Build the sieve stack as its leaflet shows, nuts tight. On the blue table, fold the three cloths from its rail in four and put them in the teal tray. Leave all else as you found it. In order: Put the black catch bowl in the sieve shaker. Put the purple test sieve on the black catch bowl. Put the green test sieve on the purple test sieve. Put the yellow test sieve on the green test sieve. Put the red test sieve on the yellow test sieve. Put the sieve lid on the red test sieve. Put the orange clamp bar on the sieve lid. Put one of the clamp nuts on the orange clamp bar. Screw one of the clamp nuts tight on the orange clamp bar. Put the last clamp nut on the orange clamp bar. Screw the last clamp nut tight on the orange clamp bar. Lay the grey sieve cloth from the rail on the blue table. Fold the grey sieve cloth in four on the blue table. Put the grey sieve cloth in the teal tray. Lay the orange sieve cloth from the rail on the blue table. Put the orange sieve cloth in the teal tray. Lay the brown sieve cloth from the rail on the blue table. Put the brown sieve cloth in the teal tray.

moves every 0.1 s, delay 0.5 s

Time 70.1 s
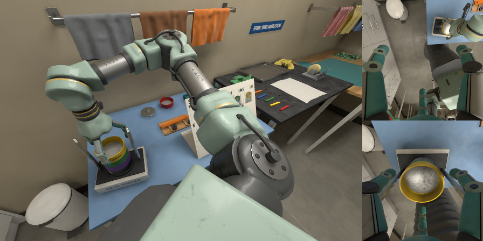C545 R437595318500600500597500477123t500431647i560535647m440535647e496529356 L399503281500600500559500581142t500582647i571459647m429459647e427482228 E446544

hold
hold
R500496498 L501498497e498500503
R500490498e497492499 L501492497e498494503
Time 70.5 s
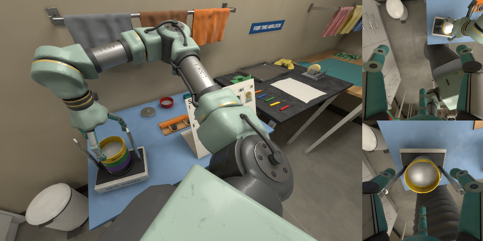C545 R437588318500600500597500477123t500430647i561535647m440535647e497525355 L399503281500600500559500581142t500582647i571459647m429459647e427482228 E446544

R500481498e497483499 L501483497e499485503
R500473499e498475499 L501474497e502479507
R501467499e499471498 L501467498e508475510
R501467499e498470499 L501467498e507474510
R501467499e498471499 L501468498e504474507
R500470498e497472499 L501471498e498474503
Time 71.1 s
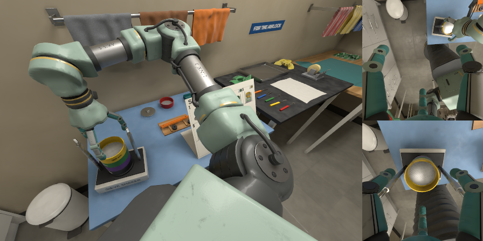C545 R437588318500600500597500477123t500430647i561535647m440535647e497524355 L399503281500600500559500581142t500582647i571459647m429459647e428481228 E446544

R500475498e497475500 L501475498e490476498
R500483498e497482500 L500484497e486481494
hold
hold
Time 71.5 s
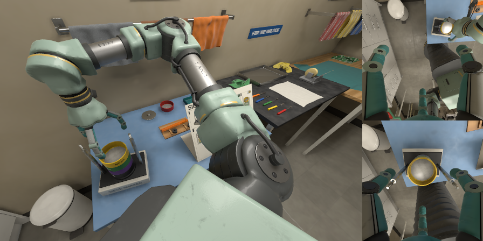C545 R437587318500600500597500477123t500430647i561535647m440535647e497522355 L399501281500600500559500581142t500582647i571459647m429459647e430480230 E446544

hold
hold
hold
hold
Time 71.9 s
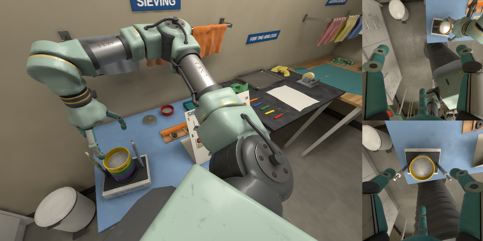C545 R437588318500600500597500477123t500430647i561535647m440535647e496524355 L399503281500600500559500581142t500582647i571459647m429459647e427481228 E446544

B500498505
L501500497 B502493518
B504486537
B505480552
